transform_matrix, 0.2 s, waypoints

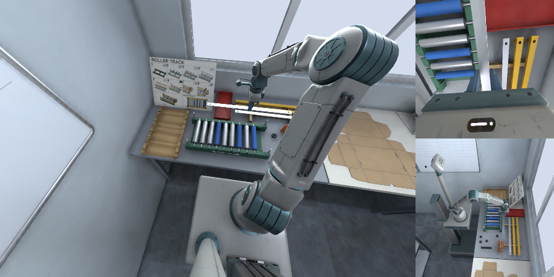R 575 4 162, 0 -1 -100, 100 -1 0, 21. Base. Camera -9 160 732, 52 7 -85, 14 -99 0
matrix: 0.010 1.000 0.001 0.575 1.000 -0.010 -0.008 0.004 -0.008 0.001 -1.000 0.162; gripper: 0.021
base: 0.000 0.000 0.000

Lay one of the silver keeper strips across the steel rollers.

matrix: 0.001 1.000 0.000 0.565 1.000 -0.001 -0.007 0.060 -0.007 0.001 -1.000 0.162; gripper: 0.000
